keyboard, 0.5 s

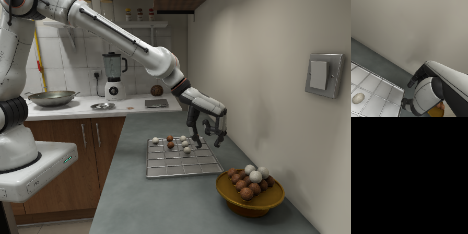R 102 293 680, 3 100 -3, 100 -3 -1, 22, tips 21 37 177, 21 97 178, 9 62 105, -14 57 93, -30 55 84. Base. Camera 397, 0 29 96, 100 2 0

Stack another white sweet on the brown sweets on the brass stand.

> a39 f19 w68 i1 e12 x1
